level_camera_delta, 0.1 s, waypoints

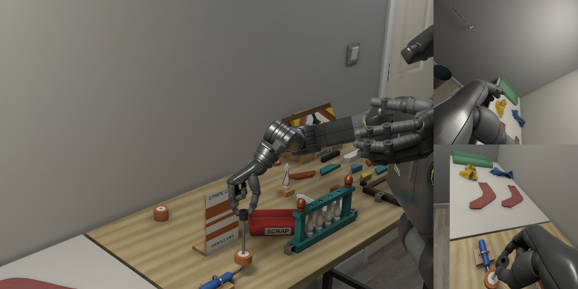R 67 741 1372, 2 93 -37, -100 0 -4, 9, tips 15 29 124, 15 61 125, 7 45 63, -10 42 56, -22 42 51. L 244 316 891, -91 9 41, 39 -19 90, 96, tips 15 12 123, 21 -106 124, 4 -106 125, -13 -107 122, -28 -104 102. Base. Camera 942, 0 37 93, 100 0 0

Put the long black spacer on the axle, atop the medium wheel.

R501507499500500500491t501513496i502486495r500500500l501499501 L500500500500500500500 B500500500
